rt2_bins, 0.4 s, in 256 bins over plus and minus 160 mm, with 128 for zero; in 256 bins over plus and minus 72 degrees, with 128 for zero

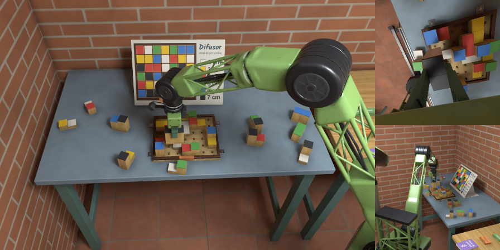R 885 183 144, 0 0 -100, 73 -68 0, 35. Base. Camera 314 723 1074, 45 -49 -75, -73 -69 1

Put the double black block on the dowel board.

0 129 133 118 127 128 127 255 128 128 128
